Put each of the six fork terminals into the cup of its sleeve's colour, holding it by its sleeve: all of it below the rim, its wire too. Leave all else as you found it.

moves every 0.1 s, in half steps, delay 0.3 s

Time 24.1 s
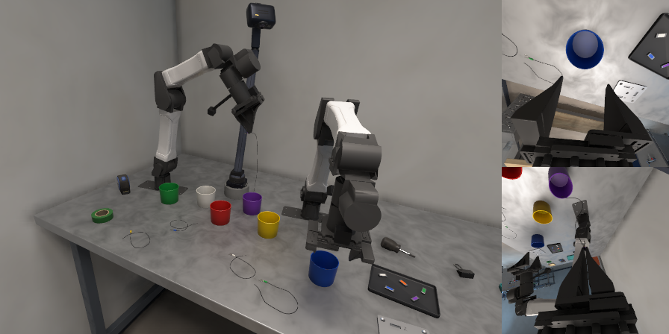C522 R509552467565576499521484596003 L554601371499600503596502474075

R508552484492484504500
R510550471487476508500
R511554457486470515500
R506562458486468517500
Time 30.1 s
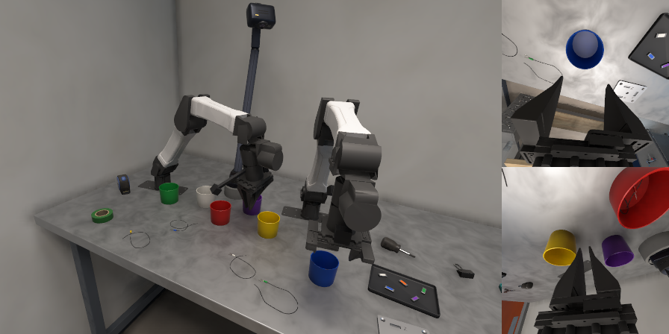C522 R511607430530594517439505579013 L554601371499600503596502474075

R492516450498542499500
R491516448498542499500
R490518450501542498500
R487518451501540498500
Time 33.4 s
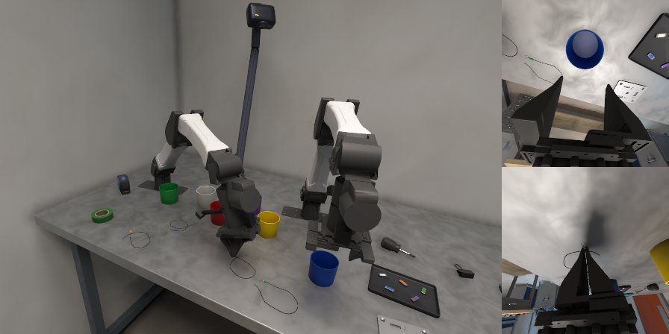C522 R502624396538591482545499589003 L554601371499600503596502474075

hold
R493498503503502502500
R490466501502502501500
R485432505499502502500
R485402509493500500500
R482382524486500500500
R476376540482500502500
R472388561481500504500
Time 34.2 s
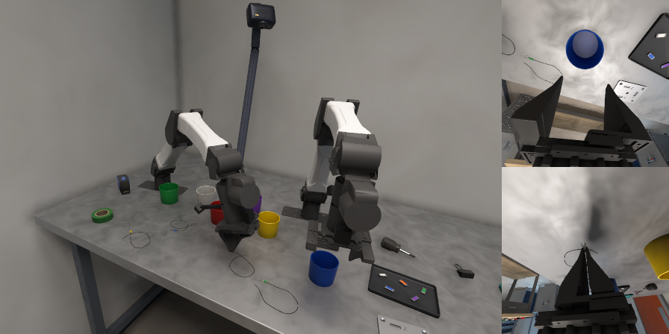C522 R500617399535592484545498589003 L554601371499600503596502474075

R466410578483500508500
R458424582483500511500
R450430580483502511500
R446432579482502510500
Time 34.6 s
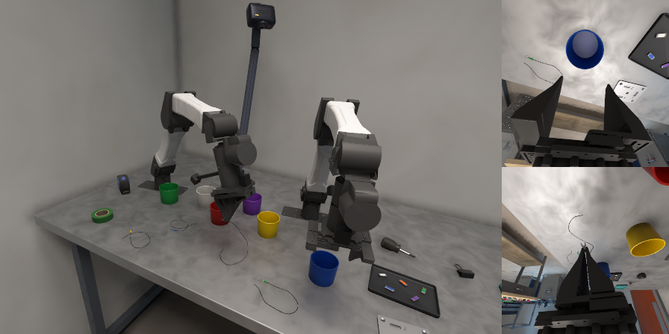C522 R495596408533591473544511589003 L554601371499600503596502474075

R446432579480500508500
R447428580478498507500
R448430579480496506500
R447434580478494505500
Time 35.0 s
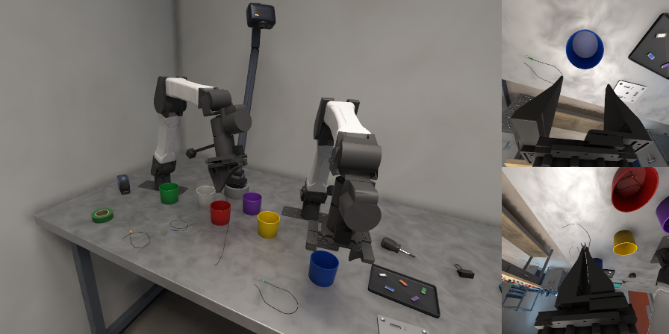C522 R485581425527588460542526587003 L554601371499600503596502474075

R448438583478492505500
R447438587479488503500
R447442587479484503500
R446452586478480500500
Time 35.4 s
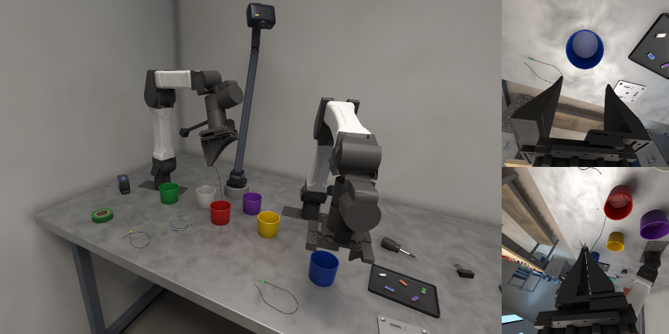C522 R478569438527582450538538584003 L554601371499600503597502474075

R446462586477476499500
R448470583478472497500
R455476576481470497500
R463482564486468496500
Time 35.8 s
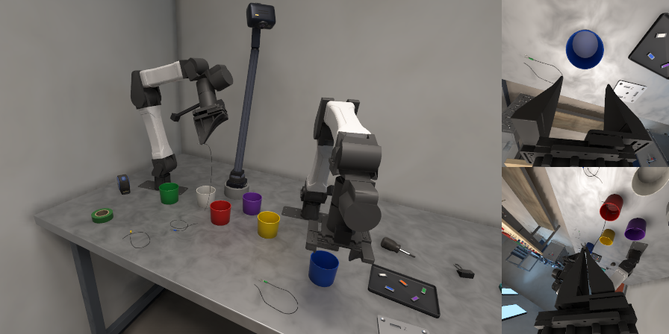C522 R468558457537573442525552582003 L554601371499600503597502474075

R471486551488468497500
R474492540491468496500
R476494532491470496500
R476496525492474497500
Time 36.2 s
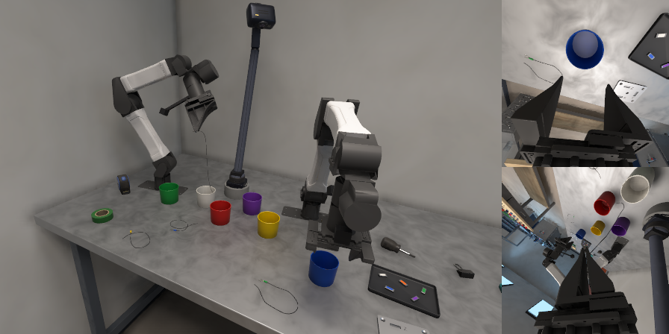C522 R463554469551566445511559580003 L554601371499600503596502474075

R481496518491478499500
R485498512493484500500
R487500508494486501500
R488502504
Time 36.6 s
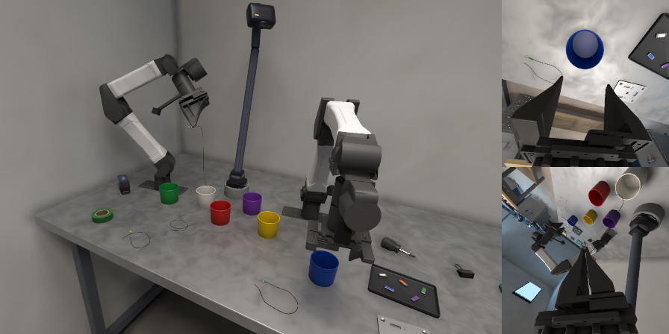C522 R460552474563561452500562579003 L554601371499600503596502474075

R492502502496494502500
hold
hold
hold
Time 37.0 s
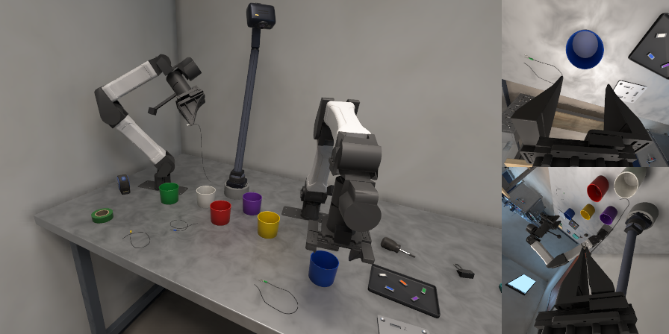C522 R459551476567560456495563578003 L554601371499600503597502474075

R495504497
hold
hold
hold
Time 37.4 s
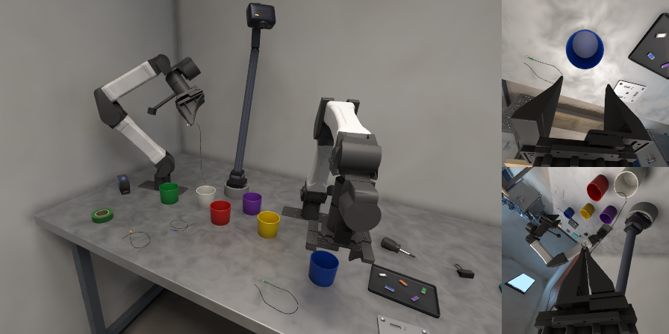C522 R458551476567560456495563578003 L554601371499600503596502474075

hold
hold
hold
hold
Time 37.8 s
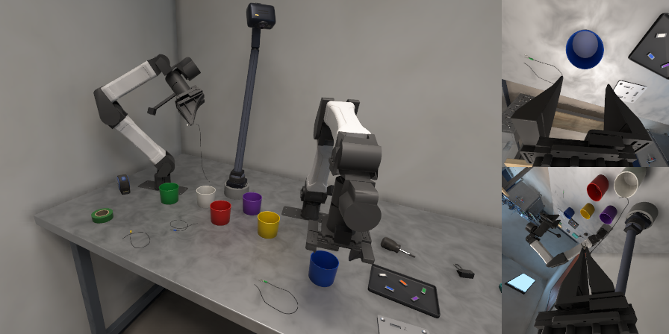C522 R458551476567560456495563578003 L554601371499600503596502474075

hold
hold
hold
hold
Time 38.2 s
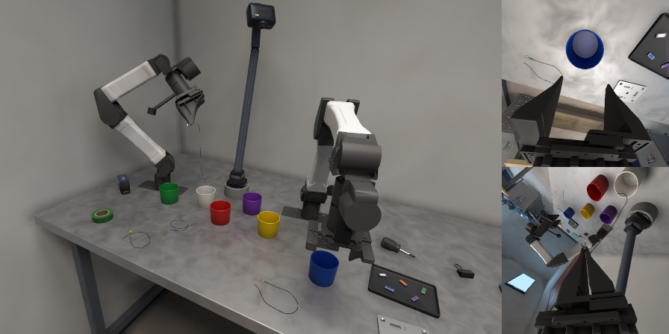C522 R458551476567560456495563578003 L554601371499600503596502474075

hold
R496516495496502502500
R498530492497506501500
R501540491498508499500
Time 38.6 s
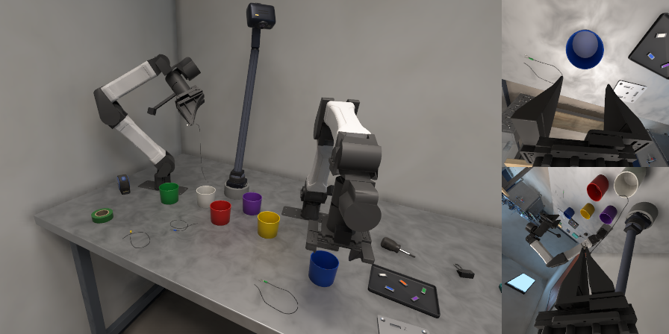C522 R458551476567560456495563578003 L554601371499600503596502474075

R503544492501510498500
R505546489502514497500
R506546487505518496500
R505542484509524497500
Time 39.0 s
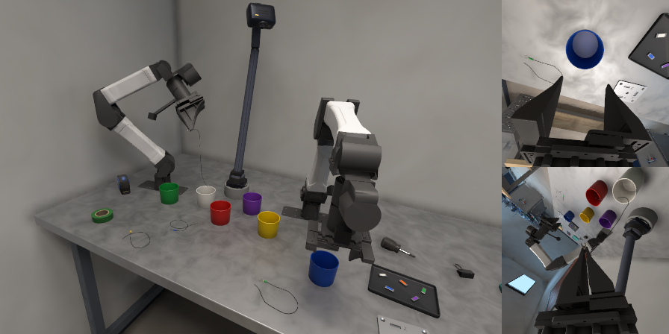C522 R458559475564560452498563577003 L554601371499600503596502474075

R504534483514530497500
R505530482516534498500
R506530480516536498500
R505530477516538498500
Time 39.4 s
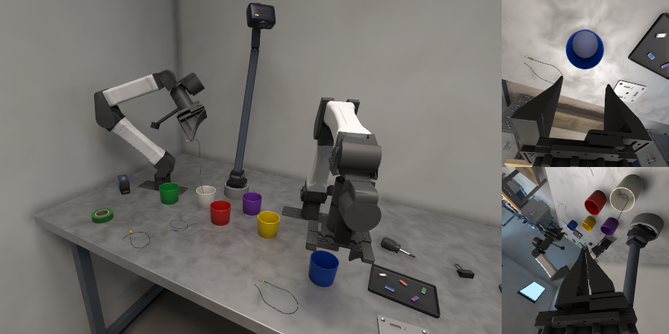C522 R459566472558562446511559580003 L554601371499600503596502474075

R504528476514538497500
R504530476515538495500
R500532481516536494500
R499538490520534492500
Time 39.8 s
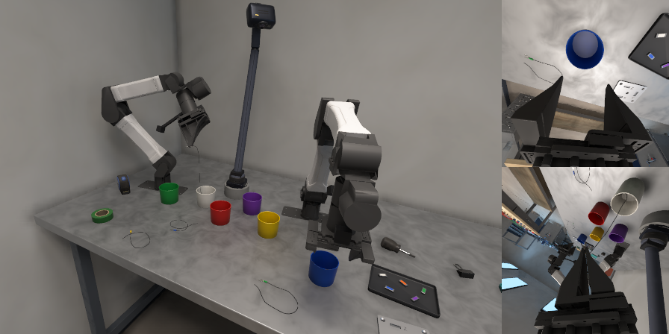C522 R459571467543567439534551579003 L554601371499600503596502474075

R498542499521532490500
R498546503524534489500
R498546506524534489500
R499546509524532489500
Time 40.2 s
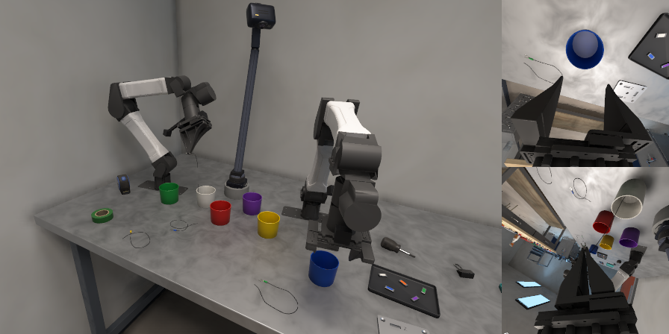C522 R458576465534571439551540576003 L554601371499600503596502474075

R498546511522532488500
R502546511522534488500
R506546513524534489500
R509546515524532489500
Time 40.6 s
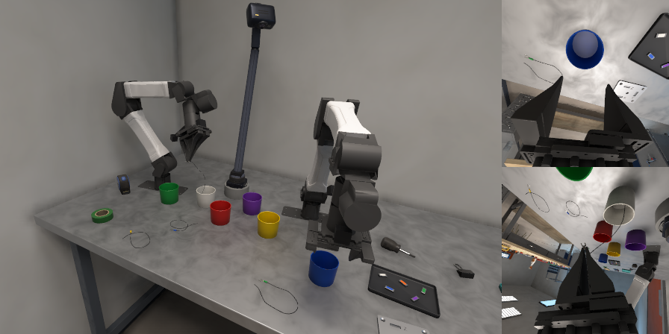C522 R457584466527578444570525567003 L554601371499600503596502474075

R511548517524532489500
R516550520524532489500
R516550523525534490500
R519550522524534492500
